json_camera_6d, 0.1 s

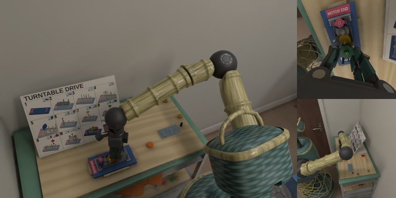R -143 235 1108, -8 70 71, 8 -71 70, 35. Camera 1059, 8 -70 -71
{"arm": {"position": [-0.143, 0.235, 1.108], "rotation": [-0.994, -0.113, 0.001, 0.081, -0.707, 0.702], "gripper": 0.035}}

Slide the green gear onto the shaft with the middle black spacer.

{"arm": {"position": [-0.143, 0.239, 1.112], "rotation": [-0.994, -0.113, 0.000, 0.081, -0.708, 0.702], "gripper": 0.032}}
